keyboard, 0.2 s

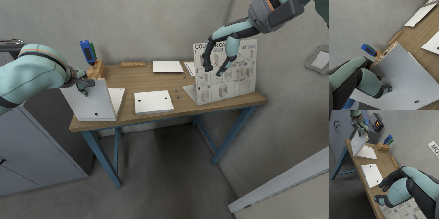R 128 136 298, 0 100 0, -62 0 78, 18, tips 12 24 105, 18 55 105, 4 55 106. L -273 285 393, -6 98 20, 23 21 -95, 9, tips 10 -27 104, 18 -48 105, 6 -50 106. Base. Head -14 32. Camera 440, 3 68 73, 100 -5 0

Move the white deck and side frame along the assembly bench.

R> x1 L> f3 x9
